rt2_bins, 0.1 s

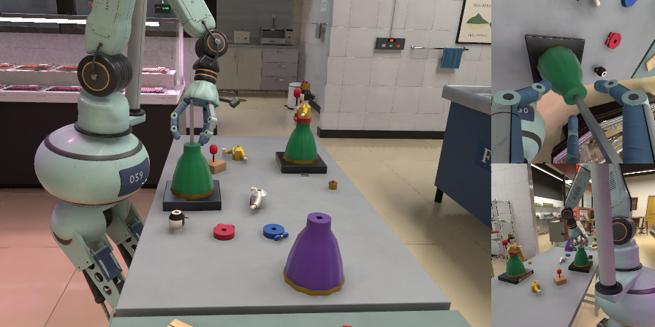R 282 -48 173, 1 -42 -91, 2 -91 42, 74, tips 0 -46 146, 39 23 147, -39 22 147. Base. Camera 774 -981 476, -33 88 -33, 93 36 3

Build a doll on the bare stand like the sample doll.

0 129 126 139 128 128 128 119 128 128 128 128 128 128 128 128 128 128 128 128
